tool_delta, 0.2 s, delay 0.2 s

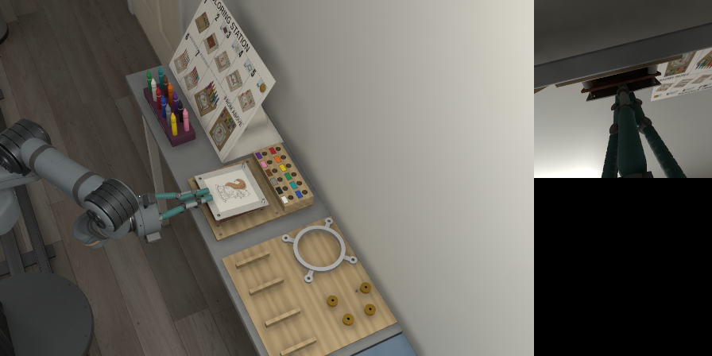R -103 1388 952, 90 10 43, -42 50 76, 11. Base. Camera 2295, 3 81 59, 100 -4 0

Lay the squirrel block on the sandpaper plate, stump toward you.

R502500487500500500508
